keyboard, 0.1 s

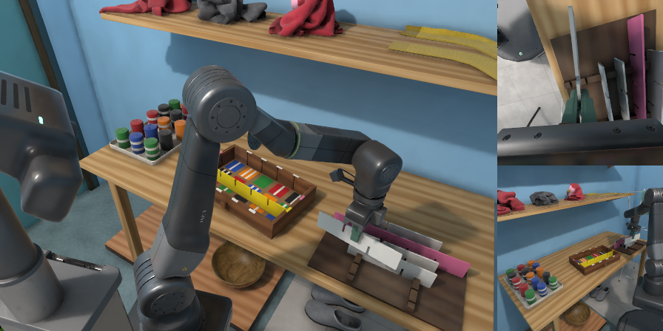R 276 630 556, 1 100 0, 66 0 75, 3. Base. Camera 768, 0 60 80, 100 -1 0

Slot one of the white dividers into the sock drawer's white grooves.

> a17 w18 e5 x3
